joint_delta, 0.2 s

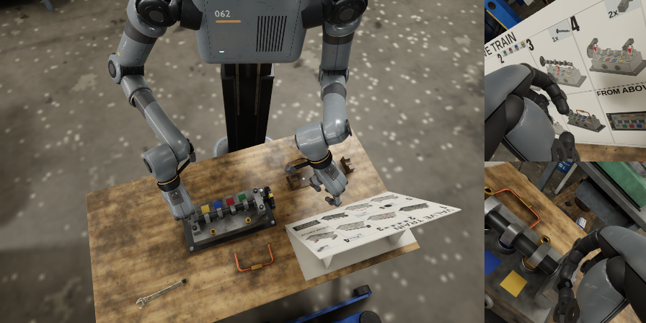R joints -7 38 -28 117 19 -54 16, 472 -196 930, 1 1 -100, 92 39 2, 0, tips 17 34 107, 25 58 110, 6 45 64, -13 42 56. L joints -10 13 -10 130 159 96 -125, 440 222 994, 3 1 -100, -66 -76 -2, 11, tips 17 -27 108, 26 -65 109, 6 -44 75, -13 -40 67. Torso joints 829. Base. Camera 720 -25 1819, -43 0 -90, 1 100 0

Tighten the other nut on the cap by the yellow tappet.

R486459506499428470563499t504520489i498479485m500499501r500500501 L501500498500498501501501t500501500i500500500m500500499r500500500 B500500500
